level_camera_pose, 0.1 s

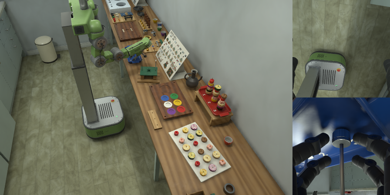R -127 1258 1811, -51 82 26, -46 0 -89, 31, tips 19 -23 147, 18 24 147, -18 23 147, -18 -23 147. L -630 1208 2402, 0 100 0, 92 0 38, 126, tips 18 74 147, 18 -74 147, -18 -74 147, -18 74 147. Base. Camera 2141, 0 71 70, 100 0 0
R468814703449582526454500411031t500500500i500500500m500500500r500500500 L343802850500600500592500538126t500500500i500500500m500500500r500500500 B500500500

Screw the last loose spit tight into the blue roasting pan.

R468814702444582513477500403025t500504500i500496500m500496500r500504500 L342802850
